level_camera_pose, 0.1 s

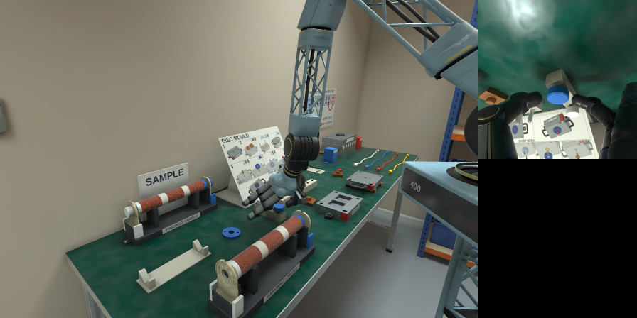R 145 432 849, -14 90 41, -95 0 -31, 50, tips 0 -38 162, 30 123 159, 0 35 164, -30 120 161. Base. Camera 482, 0 28 96, 100 0 0
R536608462486590541405500469050t500500500i500500500m500500500r500500500 B500500500

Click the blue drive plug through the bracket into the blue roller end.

R536608462486590541405500468048t500502497i500502498m500498497r500505496
